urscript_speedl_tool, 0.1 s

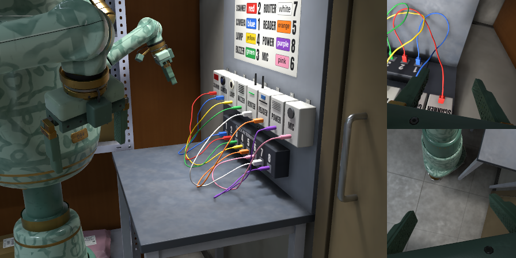R -176 229 628, -12 93 34, 72 -16 68, 110. L -91 284 1562, 35 93 10, -28 1 96, 66. Base. Camera 1394, 0 30 95, 100 2 0

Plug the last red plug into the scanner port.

halt
